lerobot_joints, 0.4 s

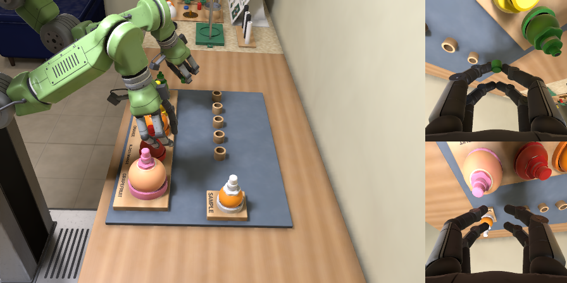R joints -7 -39 73 89 42 -131 -29, 457 -178 1040, 33 -5 -94, 16 99 0, 28, tips 18 -21 147, 18 22 147, -18 22 147, -18 -22 147. L joints -16 -24 58 83 20 -124 3, 503 177 1003, 36 30 -88, -65 76 -1, 13, tips 18 15 147, 18 -14 146, -18 -7 144, -18 7 144. Torso joints 804. Base. Camera 519 -843 1604, 6 76 -65, 100 -3 6
{"right_j1.pos": -6.6, "right_j2.pos": -39.1, "right_j3.pos": 73.2, "right_j4.pos": 89.0, "right_j5.pos": 42.2, "right_j6.pos": -131.0, "right_j7.pos": -28.6, "right_grip.pos": 22, "right_thumb_x.pos": 18.0, "right_thumb_y.pos": -21.5, "right_thumb_z.pos": 146.8, "right_index_x.pos": 18.4, "right_index_y.pos": 22.1, "right_index_z.pos": 146.6, "right_middle_x.pos": -18.4, "right_middle_y.pos": 21.9, "right_middle_z.pos": 146.8, "right_ring_x.pos": -18.4, "right_ring_y.pos": -22.1, "right_ring_z.pos": 146.8, "left_j1.pos": -16.3, "left_j2.pos": -24.0, "left_j3.pos": 58.4, "left_j4.pos": 82.8, "left_j5.pos": 19.5, "left_j6.pos": -123.7, "left_j7.pos": 2.6, "left_grip.pos": 10, "left_thumb_x.pos": 18.1, "left_thumb_y.pos": 15.1, "left_thumb_z.pos": 146.6, "left_index_x.pos": 18.4, "left_index_y.pos": -14.0, "left_index_z.pos": 146.1, "left_middle_x.pos": -18.4, "left_middle_y.pos": -6.7, "left_middle_z.pos": 143.7, "left_ring_x.pos": -18.4, "left_ring_y.pos": 7.1, "left_ring_z.pos": 143.8, "t1.pos": 804.1, "forward.pos": 0.0, "left.pos": 0.0, "turn_left.pos": 0.0}

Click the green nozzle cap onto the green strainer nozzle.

{"right_j1.pos": -6.6, "right_j2.pos": -39.0, "right_j3.pos": 73.1, "right_j4.pos": 89.0, "right_j5.pos": 42.1, "right_j6.pos": -130.9, "right_j7.pos": -28.6, "right_grip.pos": 22, "right_thumb_x.pos": 18.0, "right_thumb_y.pos": -21.4, "right_thumb_z.pos": 146.4, "right_index_x.pos": 18.4, "right_index_y.pos": 22.5, "right_index_z.pos": 146.4, "right_middle_x.pos": -18.4, "right_middle_y.pos": 22.2, "right_middle_z.pos": 146.9, "right_ring_x.pos": -18.4, "right_ring_y.pos": -22.3, "right_ring_z.pos": 146.8, "left_j1.pos": -15.8, "left_j2.pos": -37.2, "left_j3.pos": 68.6, "left_j4.pos": 87.5, "left_j5.pos": 24.3, "left_j6.pos": -138.1, "left_j7.pos": 23.9, "left_grip.pos": 0, "left_thumb_x.pos": 18.1, "left_thumb_y.pos": 8.3, "left_thumb_z.pos": 144.3, "left_index_x.pos": 18.4, "left_index_y.pos": -4.3, "left_index_z.pos": 142.8, "left_middle_x.pos": -18.4, "left_middle_y.pos": -4.9, "left_middle_z.pos": 143.0, "left_ring_x.pos": -18.4, "left_ring_y.pos": 5.2, "left_ring_z.pos": 143.1, "t1.pos": 804.1, "forward.pos": 0.1, "left.pos": 0.0, "turn_left.pos": 0.0}
